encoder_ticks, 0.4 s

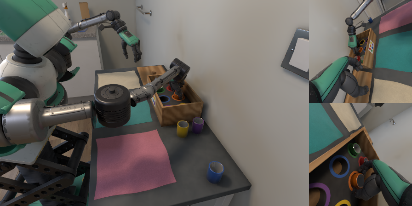R joints 104 -10 -86 42 106 -55 -64, 626 212 841, 33 8 -94, -22 98 0, 54, tips 15 12 124, 24 81 125, 6 81 126, -10 39 64, -21 39 58. L joints 100 113 -61 126 116 -71 -26, 393 381 965, 7 8 -99, -77 63 0, 54, tips 15 -12 124, 24 -81 125, 6 -81 125, -10 -41 66, -21 -40 59. Torso joints 129. Base. Camera 461 -553 1312, 5 82 -56, 100 -5 2
3234,1934,1075,2527,3254,1419,1321,54,15,12,124,24,81,125,6,81,126,-10,39,64,-21,39,58,3188,3334,1356,3479,3368,1238,1755,54,15,-12,124,24,-81,125,6,-81,125,-10,-41,66,-21,-40,59,129,0,0,2048

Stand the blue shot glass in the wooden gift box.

3246,1933,1083,2526,3254,1407,1326,60,15,10,124,24,84,125,6,84,126,-10,40,66,-21,39,59,3188,3335,1356,3479,3369,1238,1755,55,15,-11,124,24,-81,125,6,-81,125,-10,-41,66,-22,-40,58,129,0,0,2048
